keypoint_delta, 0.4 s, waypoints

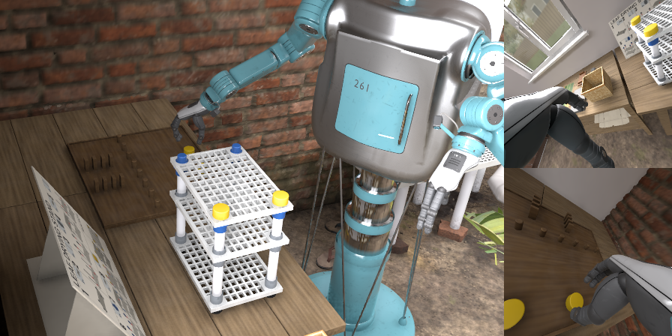R -129 967 1701, 1 100 0, -96 1 27, 52, tips 15 13 124, 21 80 126, 4 81 125. L 430 728 1037, 0 100 0, 58 0 81, 96, tips 15 12 123, 21 -106 124, 4 -106 125. Base. Camera 1037, 4 53 85, 100 -7 0

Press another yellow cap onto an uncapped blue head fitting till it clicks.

R501523509496499500506499501t500499500i500499500m500500500 L500500500 B500500500
